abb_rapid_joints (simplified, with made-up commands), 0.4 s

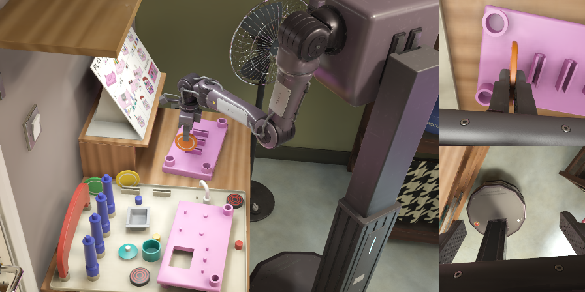R joints 121 44 -112 120 -79 19 164, 410 -170 1220, 0 0 -100, 0 -100 0, 110. L joints 2 2 9 86 13 -88 29, 449 327 894, -1 5 -100, 79 -61 -3, 5. Torso joints 935. Base. Camera -754 1027 1995, 64 -45 -63, -53 -85 7
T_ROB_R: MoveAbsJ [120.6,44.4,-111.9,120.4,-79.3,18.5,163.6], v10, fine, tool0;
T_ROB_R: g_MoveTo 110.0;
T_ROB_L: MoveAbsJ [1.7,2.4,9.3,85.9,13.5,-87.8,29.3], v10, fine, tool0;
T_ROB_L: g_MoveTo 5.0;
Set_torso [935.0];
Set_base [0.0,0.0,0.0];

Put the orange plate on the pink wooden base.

T_ROB_R: MoveAbsJ [120.7,44.4,-111.9,120.5,-79.3,18.5,163.7], v10, fine, tool0;
T_ROB_L: MoveAbsJ [10.2,2.0,-4.6,76.6,17.2,-84.0,36.5], v300, fine, tool0;
T_ROB_L: g_MoveTo 0.0;
